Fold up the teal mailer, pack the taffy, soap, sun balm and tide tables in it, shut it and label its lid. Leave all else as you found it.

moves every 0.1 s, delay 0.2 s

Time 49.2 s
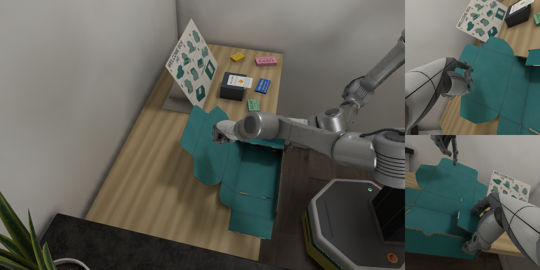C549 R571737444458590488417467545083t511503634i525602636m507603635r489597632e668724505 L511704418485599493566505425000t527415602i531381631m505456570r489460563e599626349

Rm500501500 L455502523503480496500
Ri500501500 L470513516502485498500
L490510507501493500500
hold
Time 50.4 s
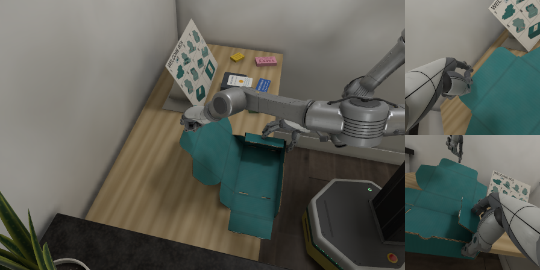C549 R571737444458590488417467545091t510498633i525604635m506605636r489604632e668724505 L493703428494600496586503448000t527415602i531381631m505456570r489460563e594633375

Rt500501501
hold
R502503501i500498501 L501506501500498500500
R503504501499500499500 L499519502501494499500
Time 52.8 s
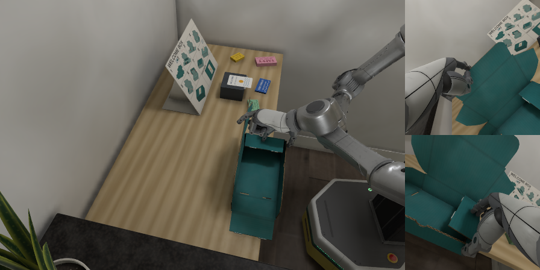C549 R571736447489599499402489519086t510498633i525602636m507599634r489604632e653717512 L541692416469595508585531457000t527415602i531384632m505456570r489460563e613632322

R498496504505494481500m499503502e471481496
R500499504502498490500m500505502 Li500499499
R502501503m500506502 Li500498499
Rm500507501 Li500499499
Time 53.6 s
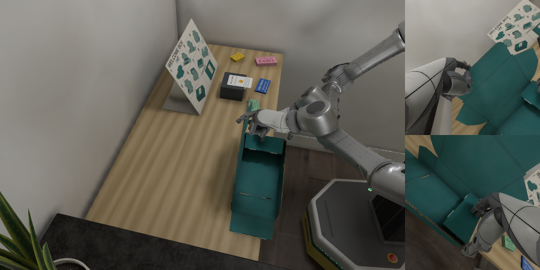C549 R571734448509599506401509511088t510498633i525603635m506601636r489604632e642710510 L541692416469595508585531457000t527415602i531381631m505456570r489460563e613632322

R495503508500473499500t501507501m500495500 L521468494501500501500
R494502511500468499500t501507500i500494500m501495500r500496500 L534473493502500501500
R494502511499469499500t501504500i500494500m501495500r500496500e493483535 L542488493502499501500e516494482
R492502511499470499500t501504500i500494500m500495500r500496500 L539505498
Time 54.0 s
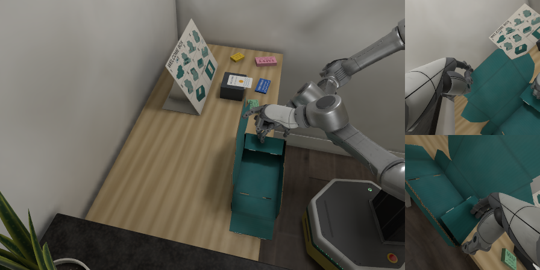C549 R569734451507599510403509478074t511506634i525598635m506593635r489600632e641706520 L550683413468594509585533458000t527415602i531381631m505456570r489460563e618626316

R491502510499469499500t501505500i500494500m500495500r500496500 L532518507501500500500
R490502509499469499500i500494500m500495500r500496500 L525528515
R490502508500470499500t501504500i500494500m500495500r500495500 L521533520
R490502506500470500500t501504500i500494500m500495500r500496500 L520533522498501496500e484523520
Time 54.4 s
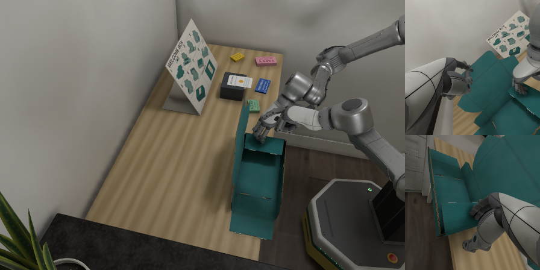C549 R564735455503599512427510432061t512512634i525591635m507586635r489594632e636697532 L565691416467594511585534459000t527415602i531381631m505456570r489460563e620633314

R489501505500470500500t501504500m500496500r500495500 L520532522497502493500e483514522
R490502503500471500500t501504500i500495500m500496500r500495500 L520532523496503491500
R492503501500475500500t501504500i500495500m500496500r500495500 L520532523496504490500
R495507500500484499500t501504500i500495500m500496500r500495500 L519531522496504490500
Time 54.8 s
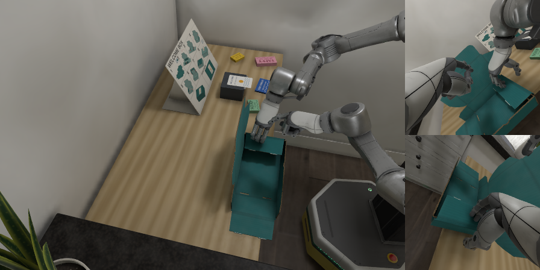C549 R559735455497599512464510407051t513516634i525586635m506580635r489588632e629687536 L573706426478597507586523455000t527415602i531381631m505456570r489460563e613642323

R497511499500492499500t501504500m500496500r500495500 L518531522496504490500
R500513499t501504500i500496500m500496500r500495500 L513533522496504490500e486511527
R501515499501500500500i500496500m500498501r500495500 L506535522496504490500e486510529
R500517499t500503501m500498502r500495500 L495533520496503491500e487507528
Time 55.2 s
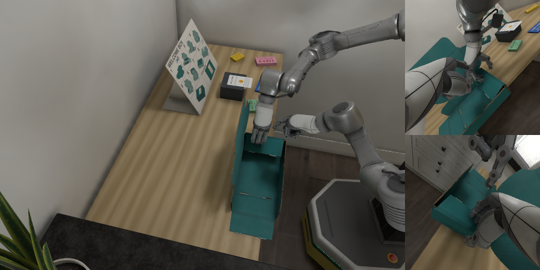C549 R557738454496599511475510404041t514520634i525581635m506574633r489583632e626684534 L580719434491600503586509449000t527415602i531381631m505456570r489460563e607648334

R500517499502501499500t500503500i500496500m500504502r500494500 L488528516497503492500e490506524
R501516499t501504500i500497500m500503501r500494500 L491516509498502495500
R502514498t500502500i500497501r500494500
R502511498t500501500i500497501r500494500
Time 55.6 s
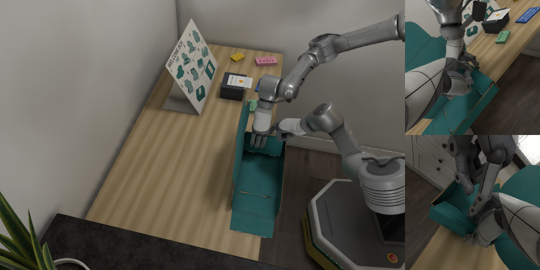C549 R557745453497599512475511404038t514522634i525576635m506576635r489575632e626687531 L577731441503600497584496446000t527415602i531381631m505456570r489460563e603650343

R502508500501500500500i500496500r500494500
R501505502t501516497i500494498m500497499r500499500
R501504503t503530492i499488496m500493498 L500500500
R502503504501501500500t504541486i498483494m500490497
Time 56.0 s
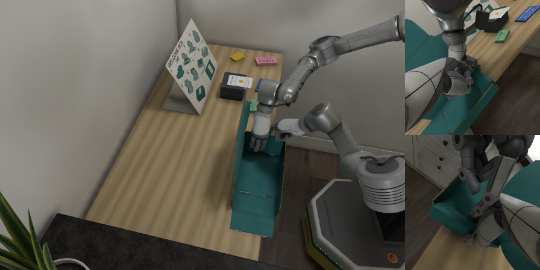C549 R557747453497599513475512404036t514522634i525573635m506576635r489570632e627688530 L577731441503600498584496446000t527415602i531381631m505456570r489460563e603650343

R502502504t502531488i498482494r500498499
R502501503t501525490i498478493m500489497r500493498
R502501503501500500500t500524491
R502502504t500524490i498478492m499489497
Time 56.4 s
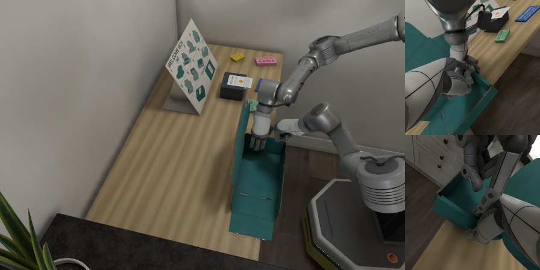C549 R557748455497599514475512404015t517539631i524569634m507570633r489570631e627688531 L577731441503600498584496446000t527415602i531381631m505456570r489460563e603650343

Rt500524490i498481493m499491498r500496499
R501501502t499521491i497482493
R501501502t499521491i497482493m500492498
Rt499523490i497481493m500492497r500498500
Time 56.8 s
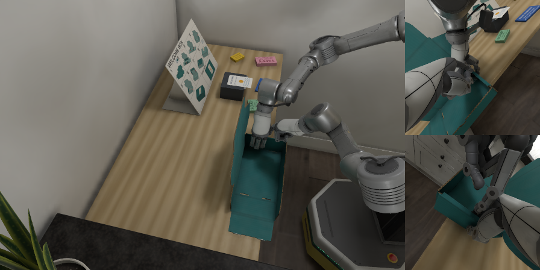C549 R558748455497599514475513404005t518543631i525563633m506564633r489565630e627688531 L577731440503600498584496446000t527415602i531381631m505456570r489460563e603650343

Rt498524490m500491497
Rt498524490i498481492r500498500 L501500501
Rt498524489i498480491m499490496r500497499 L501507500
Rt498524489 L500513499
Rt497525489i496481492r500497499 L500509499
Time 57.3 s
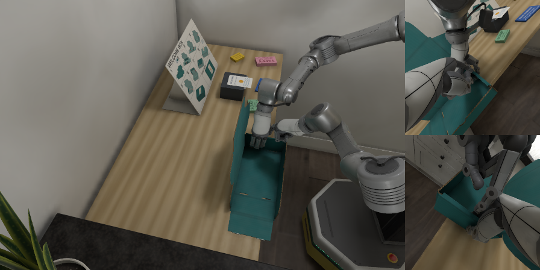C549 R557748455497599514475513404004t517543632i526562634m506563634r489564630e627688531 L577732440503600498584496446000t527415602i531381631m505456570r489460563e603651343

Rt497525489
R502502502501500500500t497525489
Rt496525489
Rt496525489 L501500500
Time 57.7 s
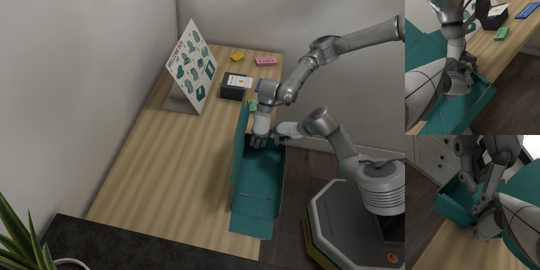C549 R558748455497599514475513404004t517542632i525562634m506563634r489563630e627688532 L577734440503600498584496446000t527415602i531381631m505456570r489460563e604653343

R501503501504501499500t496525489
R501503501507501498500t495525489r500497499
R501502501502500499500t495525489
R501502503496500501500t495525488
